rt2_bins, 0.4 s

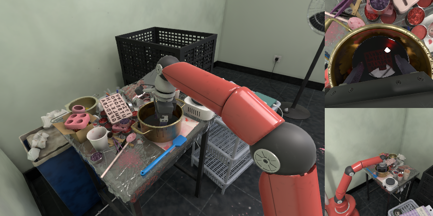R 574 -93 24, 12 15 -98, 79 -61 0, 86. Camera 218 248 445, 57 -59 -57, -74 -67 -5

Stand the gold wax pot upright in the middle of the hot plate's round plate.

0 128 128 131 128 128 128 54
